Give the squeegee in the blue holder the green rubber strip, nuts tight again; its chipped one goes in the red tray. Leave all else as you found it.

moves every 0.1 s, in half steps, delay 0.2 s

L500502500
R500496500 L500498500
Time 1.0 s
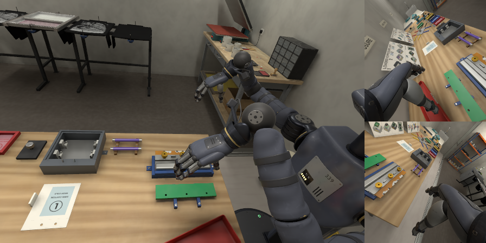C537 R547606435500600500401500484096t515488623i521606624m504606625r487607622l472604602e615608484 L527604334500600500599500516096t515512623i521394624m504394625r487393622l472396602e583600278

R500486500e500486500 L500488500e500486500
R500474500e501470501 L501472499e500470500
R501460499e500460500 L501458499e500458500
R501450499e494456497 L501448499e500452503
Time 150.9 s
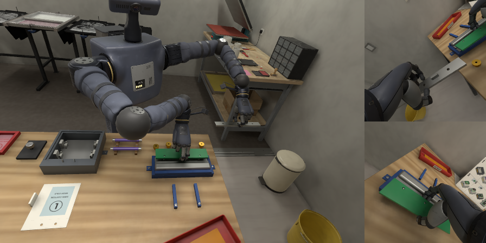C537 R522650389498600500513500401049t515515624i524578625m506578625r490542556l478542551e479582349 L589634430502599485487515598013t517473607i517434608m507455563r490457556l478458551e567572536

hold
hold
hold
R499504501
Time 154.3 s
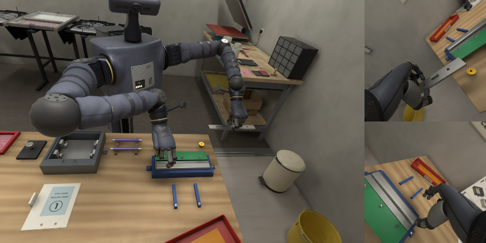C537 R502633365499600499548500412063t515508625i524586625m507586625r490540565l479539559e441566331 L579636423502599485487515598013t517473607i517434608m507455563r490457556l478458551e570572532

R414478422500466500500 L413510437
R410478429500466500500 L415510439
R406476436500466500500 L413512440e521512410
R401476445500466500500 L413512440e519516408
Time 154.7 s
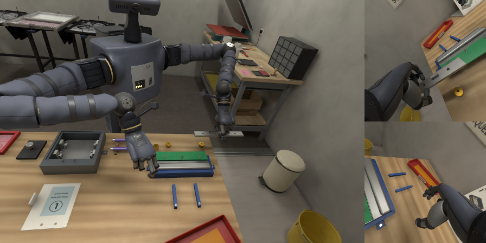C537 R485627348499600500568500427063t515508625i524586625m506586625r490540566l478539560e399570331 L561638410502599485487515598013t517473607i517434608m507455563r490457556l478458551e575572519

R398478451500466500500 L413510440e513518402
R397478452500466500500e397568601 L415512442e504522394
R395478453499466501500e423564593 L418512442e497522395
R398480456499466501500e443556581 L425512446e492522401
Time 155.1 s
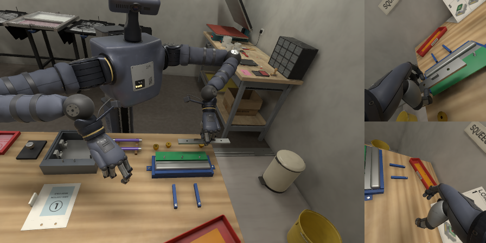C537 R461621336500600500586500448063t515508625i524586625m506586625r490540566l478539560e361586355 L540640396502599485487515598013t517473607i517434608m507455563r490457556l478458551e579577493

R401480459500466500500e466540562 L431510451e486518413
R414482463500464500500e480528542 L444514461e487518427
R427486470500464500500e489514523 L457516470e484518447
R444490478499464501500e499510507 L477518484e491518472
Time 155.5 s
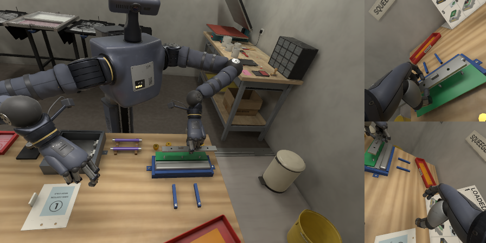C537 R443617328501600500595499468063t515508625i524586625m506586625r490540566l478539560e353594367 L527643386502599485487515598013t517473607i517434608m507455563r490457556l478458551e577580478

R458492483500468503500 L491518495e495514487
R479496491500480503500 L500512500
hold
R500500500500498500500
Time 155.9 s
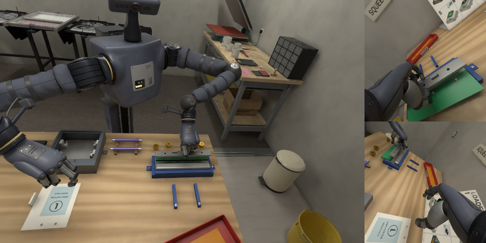C537 R432615323500600500600500492063t515508625i524586625m506586625r490540566l478539560e352597369 L522646383502599485487515598013t517473607i517434608m507455563r490457556l478458551e575584470

hold
hold
hold
hold
R500502503 L500502503
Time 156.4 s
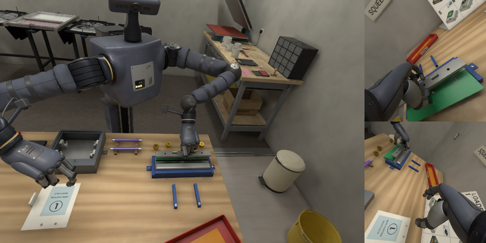C537 R432615323500600500600500493063t515508625i524586625m506586625r490540566l478539560e353597369 L522646383502599485487515598013t517473607i517434608m507455563r490457556l478458551e575584470

hold
hold
R500502500
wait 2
L497508511499502501500
L496518518
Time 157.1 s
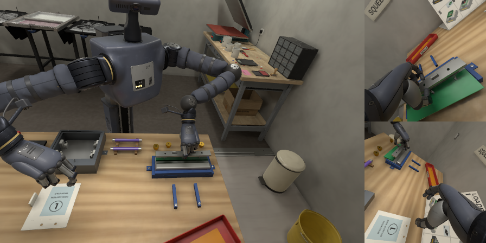C537 R432615323500600500600500493063t515508625i524586625m506586625r490540566l478539560e352597369 L522646383502599485487515598013t517473607i517434608m507455563r490457556l478458551e575584470

L496522516
L500520506
L500512500
L500506500501500501500
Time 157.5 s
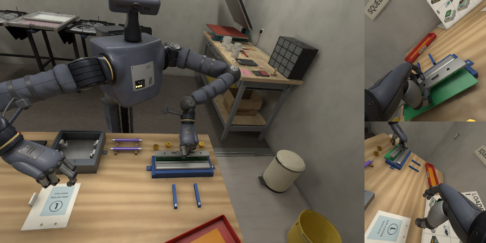C537 R432615323500600500600500493063t515508625i524586625m506586625r490540566l478539560e352597369 L522650386501599484488516598013t517473607i517434608m507455563r490457556l478458551e575588472

hold
hold
L500500500499500499500
L500502500500498497500
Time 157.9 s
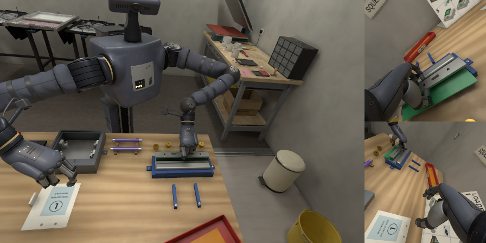C537 R432615323500600500600500493063t515508625i524586625m506586625r490540566l478539560e352597369 L522651386500599485488515598013t517473607i517434608m507455563r490457556l478458551e575588472

L499506501
L500508503
L500508503
L501508501
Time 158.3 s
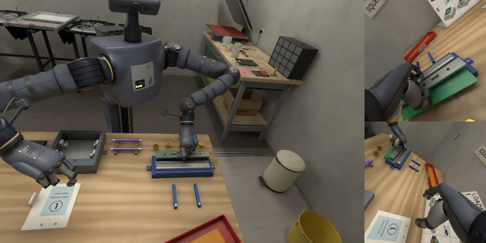C537 R432615323500600500600500493063t515508625i524586625m506586625r490540566l478539560e352597369 L522652386502599485487515598013t517473607i517434608m507455563r490457556l478458551e575589472

L500508500
L500510500
hold
hold
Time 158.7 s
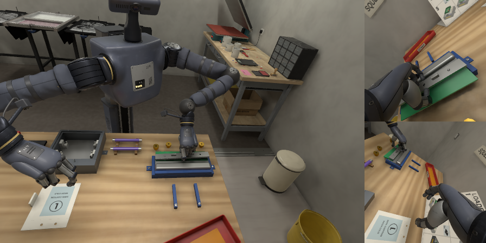C537 R432615323500600500600500493063t515508625i524586625m506586625r490540566l478539560e352597369 L522653386502599485487515598013t517473607i517434608m507455563r490457556l478458551e575590472

hold
L500504500500500503500
L500508500499500504500
L501512501499500504500
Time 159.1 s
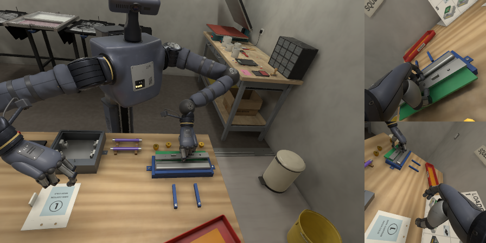C537 R432615323500600500600500493063t515508625i524586625m506586625r490540566l478539560e352597369 L522654386501599485487515598013t517473607i517434608m507455563r490457556l478458551e575590472

L501510501499500504500
hold
L499502501
hold
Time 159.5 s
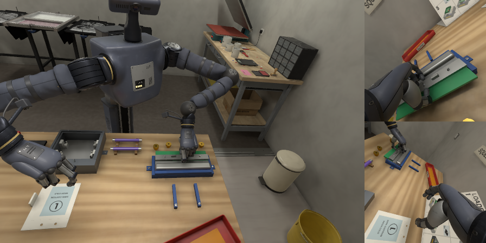C537 R432615323500600500600500493063t515508625i524586625m506586625r490540566l478539560e352597369 L522656386498599484486516598013t517473607i517434608m507455563r490457556l478458551e575592473

hold
L500502500500502500500t500491496i502509496
Lt500497499i501503499
Lt500501500i500499500
L500498500t499503500i499498500
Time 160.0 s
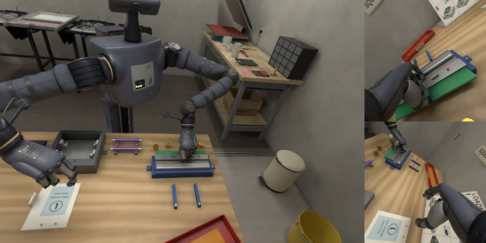C537 R432615323500600500600500493063t515508625i524586625m506586625r490540566l478539560e352597369 L522656386498599484487516598013t517473607i518434608m507455563r490457556l478458551e575592473

L500482500i499497500e503478497
L501464501501498501500m500500502r500501501l500501501
L503448506506498500500i500498500m500501506r500501502l500501504
L507444510513500498500t501500500r500502506l500501503
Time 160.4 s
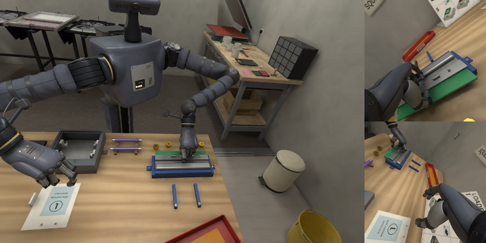C537 R432615323500600500600500493063t515508625i524586625m506586625r490540566l478539560e352597369 L522652386498599484487515598017t516476607i517431608m507455563r490458556l478459551e576588473

L518458519514500497500m500500506r500501504l501501505
L525478529514500500500m499500506r501502504l501501504
L528494529514500500500r501502503l501501504
L522500523513500498500r500501503e502472513
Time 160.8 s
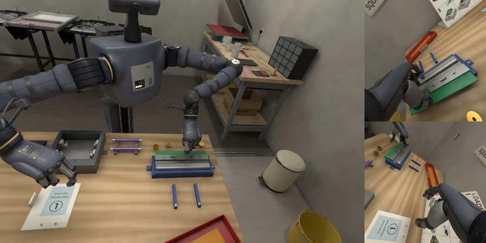C537 R432615323500600500600500493063t515508625i524586625m506586625r490540566l478539560e352597369 L524643389499600492486508599017t517476607i517430608m507456570r490459561l478460556e576580474

L513502512510500498500m500500501
Ll500500501
Lr500499501
Lr500499501
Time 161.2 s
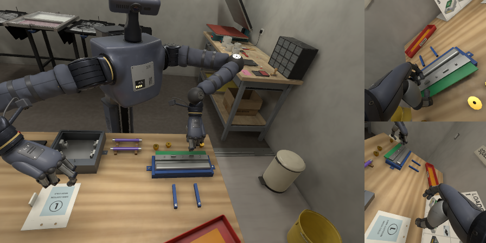C537 R432615323500600500600500493063t515508625i524586625m506586625r490540566l478539560e352597369 L528643393500600500486500599017t517476607i517430608m506456574r490461564l479461559e577575477

hold
Lt500502504i500496506m500500505r500500501
Lt501511513i500485515m499495523
Lt500524517i503473516m499477542
Lt499531511i505472509m500446543
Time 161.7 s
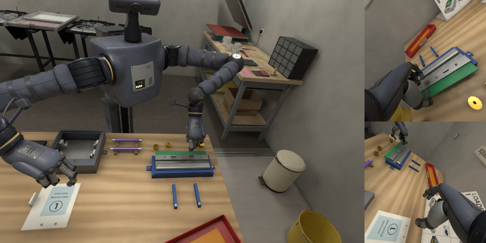C537 R432615323500600500600500493063t515508625i524586625m506586625r490540566l478539560e352597369 L528643393500600500486500599018t517476608i517429610m506457575r490460565l478461560e577574477

Lt499523503i504484502m501448526
Lt498512499i504492499m501461507
Lt498505499
hold
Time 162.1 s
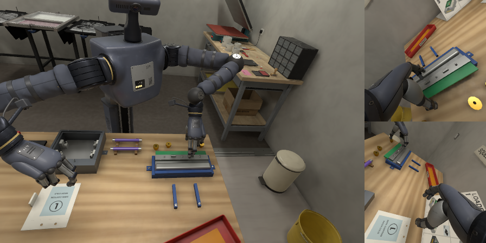C537 R432615323500600500600500493063t515508625i524586625m506586625r490540566l478539560e352597369 L528643393500600500486500599093t517509624i521396625m506405626r490460566l478461560e577574477

hold
L503492506500486500500
L509482511500470500500t500496501i500505501m500505500
L515484517499462499500t500489501i500512501m500513500
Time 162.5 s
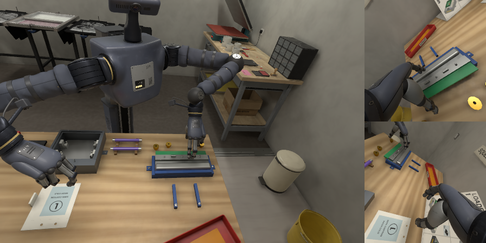C537 R432615323500600500600500493063t515508625i524586625m506586625r490540566l478539560e352597369 L528643393500600500485500599096t515512623i523395625m506394625r490460566l478461560e577574477

L518492522499462499500t500487501i500511500m500513500
L521498525500462500500t500488500i500507499m500513500
L522500523500462500500t500489500i501508499m500512500e500498500
L521502525500462500500t500488500i501511500m500512500
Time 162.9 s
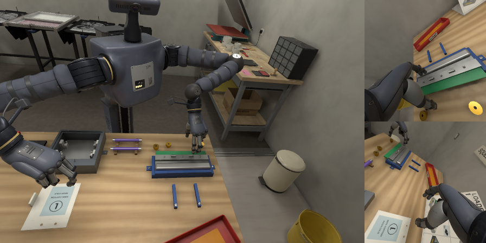C537 R432615323500600500600500493063t515508625i524586625m506586625r490540566l478539560e352597369 L531640397500600499460501591077t515500624i523408626m506407625r490460566l478461560e577575478

L521502525501464499500t500487500i500511500m500512500
L521502525503464500500t500489500i500512500m500511500
L521502525501462501500t500491500i500506500m500505500
L521502525500462500500t500498500i500505500m500504500
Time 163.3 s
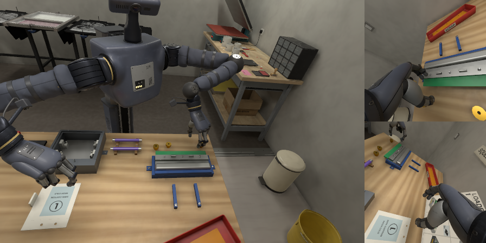C537 R432615323500600500600500493063t515508625i524586625m506586625r490540566l478539560e353597369 L535640402500600499439501579053t515487624i524418626m506420625r490460566l478461560e577575478

L521502525500462500500t500497500i500504500e500500497
Re499494501 L519502524500462500500i500503500e498498493
L519502524501464499500t501491498i499505499m500505499r500499498l501500498
L521504525501464499500t500499500i500501500m501500500r500499500l501500500
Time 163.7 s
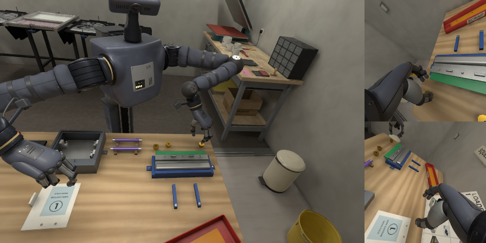C537 R432615323500600500600500493063t515508625i524586625m506586625r490540566l478539560e353597369 L540640407500600499419500559038t515480625i524426626m506427625r490460566l478461560e577576477

L521508525500462500500r500500501
L520512522500462500500m500498501l500500501
L518518519500462500500i500499500e498500490
L512524517501462501500e492488476
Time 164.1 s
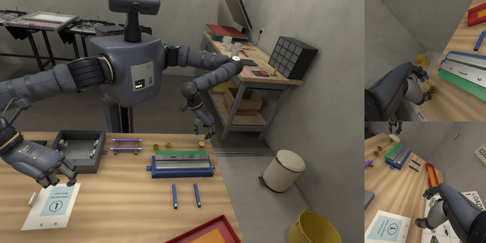C537 R432615323500600500600500493063t515508625i524586625m506586625r490540566l478539560e352596369 L544640413500600499405500531033t515477624i524429625m507429625r490460566l479461559e577579477

L509528511501462499500e494488472
Re499496501 L504532504501464499500e490494463
L501534501500464500500e491508466
L500532500500462500500e491508466
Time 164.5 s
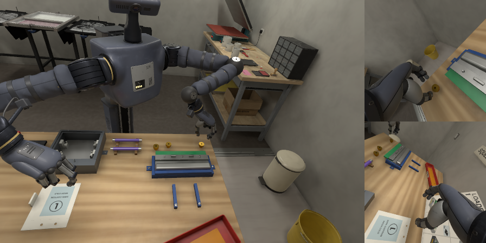C537 R432615323500600500600500493063t515508625i524586625m506586625r490540566l478539560e352597369 L547646416500600500400500504035t515478624i524428625m506428626r490460566l479461560e575577471

L499532501500464500500e489506468
Re499496501 L500518500500478500500e492496476
hold
hold
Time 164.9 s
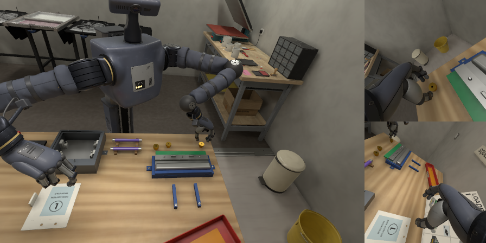C537 R432615323500600500600500493063t515508625i524586625m506586625r490540566l478539560e352597369 L547651416500600500402500480035t515478624i524428625m506428626r490460566l479461560e574578466

hold
L501516499500488500500
L501530496500476500500
L501536496500472500500
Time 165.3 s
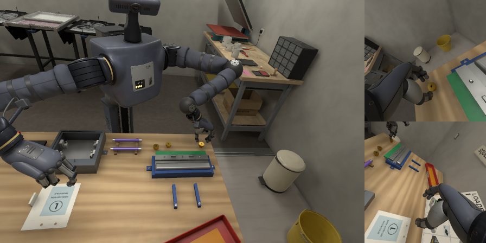C537 R432615323500600500600500493063t515508625i524586625m506586625r490540566l478539560e352597369 L547652416500600500403500477035t515478624i524428625m506428626r490460566l479461560e573578465

L501530499500474500500t500495500i500504500m500505500
L501518501500484500500t500488500i500512500m500512500
Lt500498500i500502500m500501500
Lt501494498i500502499m500502498r500500499l500500499
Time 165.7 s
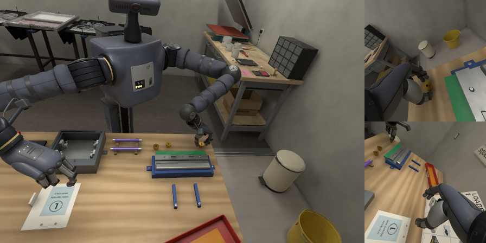C537 R432615323500600500600500493063t515508625i524586625m506586625r490540566l478539560e352597369 L547658415500600500408500460033t515477625i524429625m506429626r490460566l479461560e572584462

Lt501490497i499502499m500504498r500500497l500500497
Lt501486497i499507499m500508498l501500497
Lr500500497
L500498500500498500500t500493498i500504499m500505498r500500497l501499497
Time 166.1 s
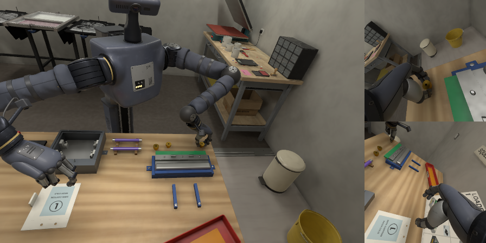C537 R432615323500600500600500493063t515508625i524586625m506586625r490540566l478539560e352597369 L547659415500600500409500458021t515470624i524434625m506434625r490460564l479461558e572584461

L500486500500492500500r500500497e498474493
Re500496500 L500466500500486500500r500500497l500500498e497450489
L499442499500482500500t500491498r500500497l500500498e493426487
L496426493501482501500e487410488
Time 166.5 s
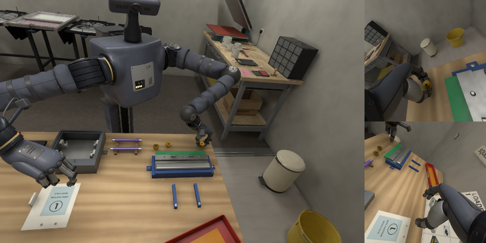C537 R432615323500600500600500493063t515508625i524586625m506586625r490540566l478539560e352596369 L548657415500600500411500454020t515471624i524436625m506435625r490460561l479460555e571579460

L492426465501482501500t501490497m500505498r500499498l500499498e469406466
L487440435500480500500t501489497i499504499m500506498e455430443
L483466413500480500500t501488497r499499498e451470432
L480490407500482500500i499505499r499499499l500499499e453504431
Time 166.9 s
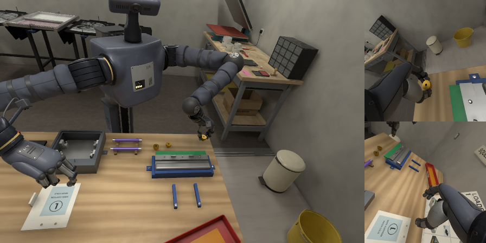C537 R432615323500600500600500493063t515508625i524586625m506586625r490540566l478539560e352596369 L547644413500600500417500444020t515470624i524435625m506435625r491460558l479460553e568565456

L483506416500482500500
L488516434500482500500r500498499
L492528462499482501500
L497532486499482499500
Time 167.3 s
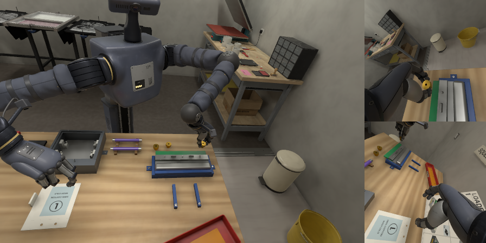C537 R432615323500600500600500493063t515508625i524586625m506586625r490540566l478539560e352596370 L543640392500600500427500432020t515470624i524435625m507434625r490459557l478459551e556565439

L500522497
Lt500493498i499503499m499505498
L501502501499500501500
hold
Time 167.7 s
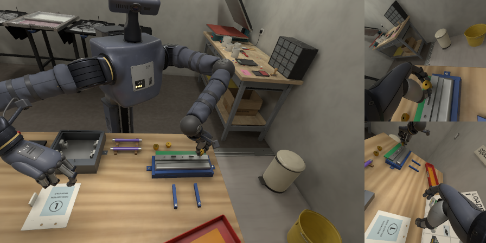C537 R432615323500600500600500493063t515508625i524586625m506586625r490540566l478539560e352596370 L542645389501600500434501425020t515470624i524435625m507434625r490457556l478458551e554569436

Li500503499
L500502500
L500506497
L500508497
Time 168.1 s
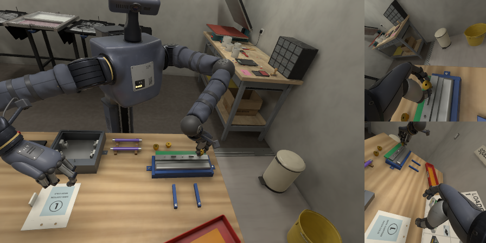C537 R432615323500600500600500493063t515508625i524586625m506586625r490540566l478539560e352596370 L542645389500600500434500425020t515470624i523435625m506435625r490457556l478458551e555569437

L500508500
L500508500
L500510500
L500510500
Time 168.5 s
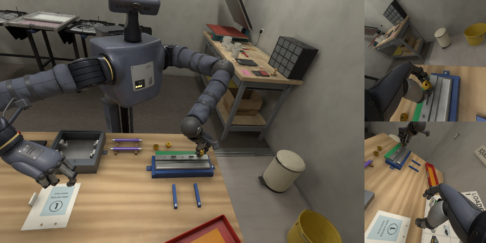C537 R432615323500600500600500493063t515508625i524586625m506586625r490540566l478539560e352596370 L542646388500600500434500425020t515470624i524435625m506435625r490457556l478458551e554570436

L501508501
hold
hold
L500502500500546500500e504482507
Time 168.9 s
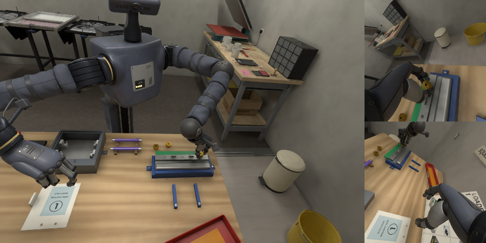C537 R432615323500600500600500493063t515508625i524586625m506586625r490540566l478539560e352596370 L542648388500600500434500425020t515471624i524436625m506435625r490457556l478458551e554571436

L500502500500592500500t499491498
L501502501500612500500e522456535
L501502501500614500500t499490497i499504499e537470551
L501502501500614500500t499488497m501505499e547488564
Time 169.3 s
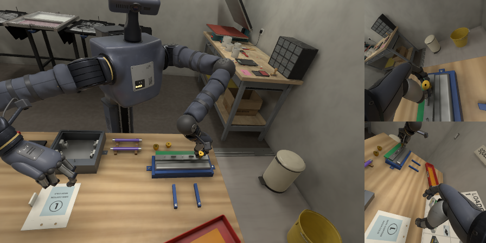C537 R432615323500600500600500493063t515508625i524586625m506586625r490540566l478539560e352596370 L542648388500600500409500459020t515470624i524436625m505435625r490457556l478458551e557565440

L501502501500614500500t500486496i499505499m501506498e559508580
L501502501499614499500
L503502500497614500500m500506498
L503502500499614501500e539486595
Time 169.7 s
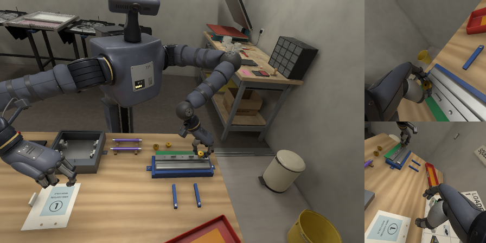C537 R432615323500600500600500493063t515508625i524586625m506586625r490540566l478539560e352596370 L542648388500600501408500540019t515470624i523436625m506435625r490457556l478458551e568564456

L503502500500612500500
L503502500500604500500e512470558
L501504499500596503500
L501502499499576501500e480440498
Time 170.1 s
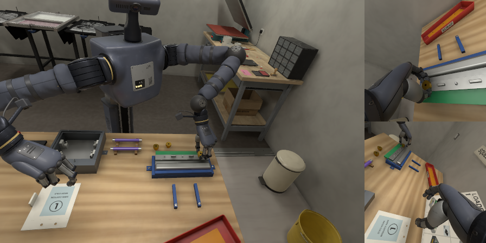C537 R432615323500600500600500493063t515508625i524586625m506586625r490540566l478539560e352596370 L542648389500600501458500591019t515470624i523436625m506435625r490457556l478458551e573562469

L503500497499548501500
L500502497499530501500
L503502497500522500500t499491498i500502499m500504499e474462472
L504500496500520500500t499490497i500503499m500505498e494492492
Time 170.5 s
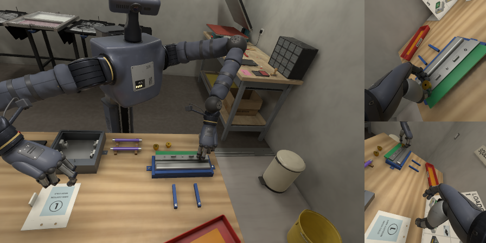C537 R432615323500600500600500493063t515508625i524586625m506586625r490540566l478539560e352596370 L542648389500600500513500599019t515470624i523436625m506435625r490457556l478458551e570551471

L501502496500520500500t499488497
L503502497499522501500t499486496i499504499m500506498
L503502497500522500500
L503502497500522500500
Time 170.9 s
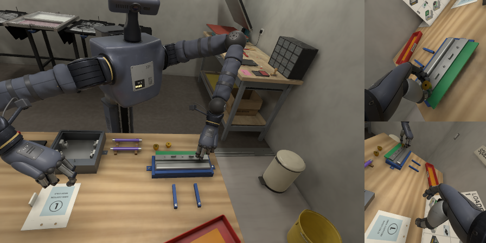C537 R432615323500600500600500493063t515508625i524586625m506586625r490540566l478539560e352596370 L542648389501600500530500595020t515471624i524437625m506436625r490457556l478458551e570552471

L501502496500522500500
L501502496500528500500
L503502497500546500500
L503502497501564501500e511580500
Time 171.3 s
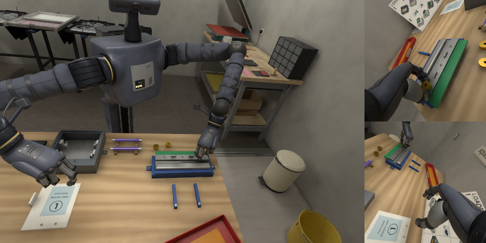C537 R432615323500600500600500493063t515508625i524586625m506586625r490540566l478539560e352596370 L542648389501600500546500589019t515471624i523437625m507436625r490457556l478458551e575563476

L503502497501576501500
L501502496501592501500e490560449
L500502497501608501500
L500502497500614503500e466530408
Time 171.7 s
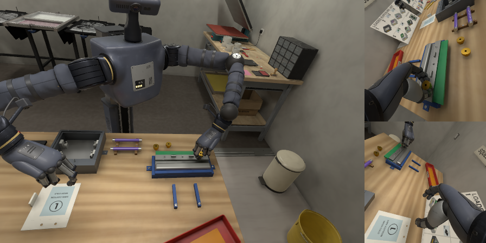C537 R432615323500600500600500493063t515508625i524586625m506586625r490540566l478539560e352596370 L542648389501600500582499557019t515471624i523436625m507435625r490457556l478458551e576578472

Re501500499 L500502497501616501500
L499500499500616500500
L497500497501616499500e444506408
L497502497503616500500
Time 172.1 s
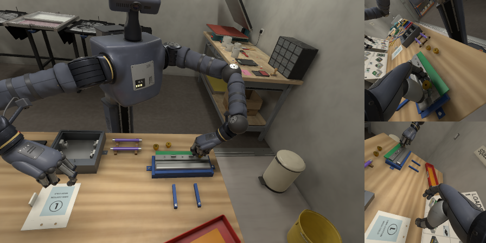C537 R432615323500600500600500493063t515508625i524586625m506586625r490540566l478539560e352596369 L542648389500600499598500479019t516470624i523436625m507435625r490457556l478458551e568583453

L499502499503616500500e443488427
L497500500501614499500
L499500501501604499500
L499500501501564499500
